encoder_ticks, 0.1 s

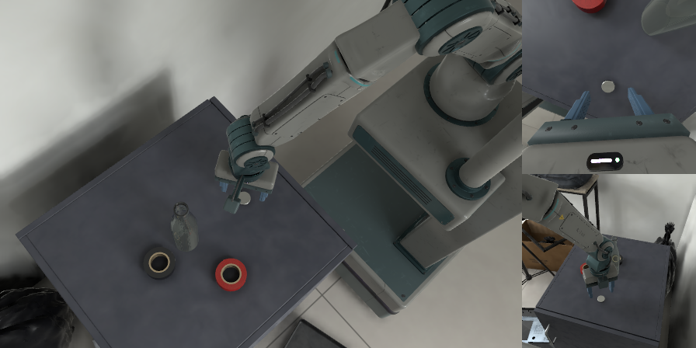R joints -81 43 -12 105 13 35 117, 211 482 54, 0 -1 -100, 82 57 0, 70. Torso joints 461. Camera -36 773 1028, 24 -32 -92, -67 -74 9
1122,2533,1917,3237,2199,2442,3379,70,461

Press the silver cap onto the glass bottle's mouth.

1123,2541,1920,3240,2202,2432,3377,70,461
